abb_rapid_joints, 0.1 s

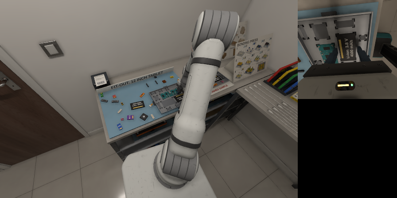R joints 33 34 116 0 30 49, 457 -259 29, 0 0 -100, -99 -13 0, 63. Torso joints 492. Base. Head -17 52. Camera -4 128 697, 59 -18 -78, -29 -96 0
MoveAbsJ [33.1,33.9,115.7,0.1,30.4,49.3], vmax, fine, tool0;
g_MoveTo 62.9;
Set_torso [491.6];
Set_base [0.0,0.0,0.0];
Set_head [-17.1,51.5];

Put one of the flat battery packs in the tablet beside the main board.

MoveAbsJ [33.1,33.9,115.7,0.0,30.4,49.5], vmax, fine, tool0;
g_MoveTo 68.2;
Set_base [-0.3,0.0,0.0];
